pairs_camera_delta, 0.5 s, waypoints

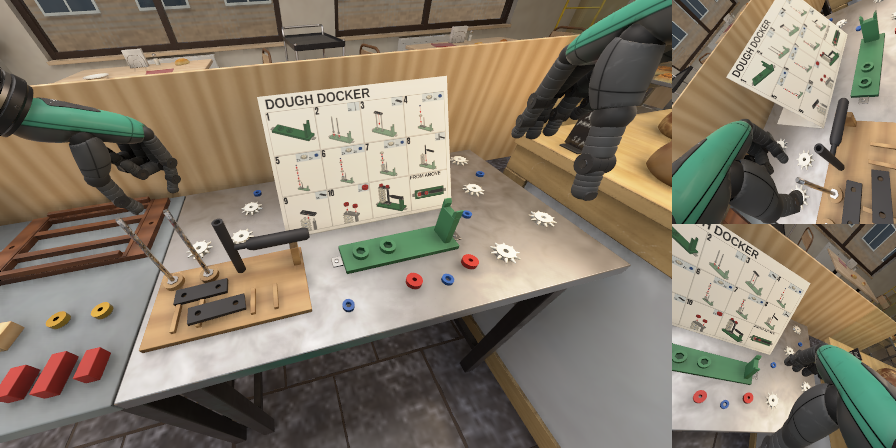R 214 -72 241, 4 72 69, 14 -69 71, 96, tips 15 -12 123, 21 106 124, 4 106 125, -13 107 122, -28 104 102. L -256 -42 339, 4 72 69, -53 60 -60, 22, tips 15 -20 125, 16 -72 126, 6 -43 75, -10 -40 66, -21 -39 60. Base. Head 8 28. Camera 410, -4 -72 -69

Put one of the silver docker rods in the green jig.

R: position x=+0 y=+0 z=+0 rotation rx=+0.0 ry=+0.0 rz=+0.0 | L: position x=-1 y=+7 z=+7 rotation rx=+0.0 ry=+0.0 rz=+0.0 grip=-10 thumb thumb_x=+0 thumb_y=-3 thumb_z=+0 index index_x=-1 index_y=+2 index_z=+0 middle middle_x=+0 middle_y=+0 middle_z=+0 ring ring_x=+0 ring_y=-1 ring_z=+0 little little_x=+0 little_y=+0 little_z=+0 | base forward=+0 left=+0 turn_left=+0.0
